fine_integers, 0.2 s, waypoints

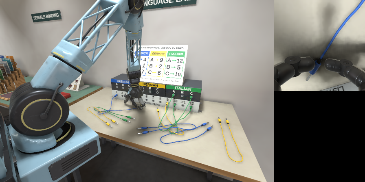R 660 179 13, 12 1 -99, 13 99 3, 16, tips 0 -20 158, 30 123 159, 0 19 160, -30 122 159. Base. Camera 6 -466 501, 66 66 -36, 70 -72 -2
66043,17863,1335,1938,30115,290,1614,0,-2049,15791,3034,12279,15878,0,1895,15994,-3034,12202,15942,0,0,0

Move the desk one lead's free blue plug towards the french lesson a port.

66043,17863,335,1900,30088,289,1741,0,-2093,15839,3034,12539,15691,0,1904,15987,-3034,12539,15612,-12,0,-3
